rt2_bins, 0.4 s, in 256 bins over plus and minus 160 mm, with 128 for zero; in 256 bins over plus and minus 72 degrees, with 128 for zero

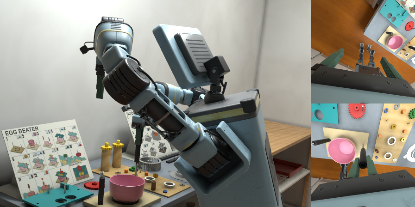R 418 -303 1065, 1 1 -100, 0 -100 -1, 21. L 406 161 1332, 0 0 -100, 0 -100 0, 110. Base. Camera -104 1510 1544, 24 -96 -16, -96 -26 9

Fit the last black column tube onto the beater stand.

0 128 128 113 128 128 128 255 128 128 128 128 128 128 0 128 128 128
